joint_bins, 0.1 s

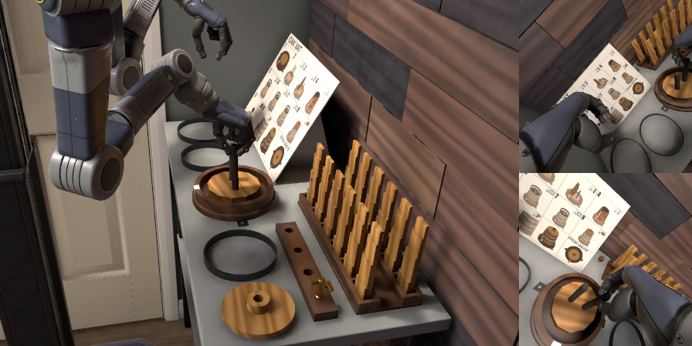R joints 62 -3 -119 99 -36 -77 58, 353 47 136, 6 2 -100, 100 -1 6, 7, tips 15 37 124, 24 59 125, 6 59 125, -10 44 55, -22 42 51. L joints 29 10 20 122 33 -111 -49, 351 338 266, 0 0 -100, -95 31 0, 24, tips 15 -27 125, 24 -67 126, 6 -66 125, -10 -40 66, -21 -39 60. Torso joints 789. Base. Camera 149 -1027 703, 21 84 -50, 97 -23 3

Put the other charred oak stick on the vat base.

128 128 129 127 129 129 128 0 128 128 128 128 128 128 128 128 128 128 128 128 128 128 128 126 127 127 129 127 129 130 65 128 128 128 128 128 128 128 128 128 128 128 128 128 128 128 128 128 128 128
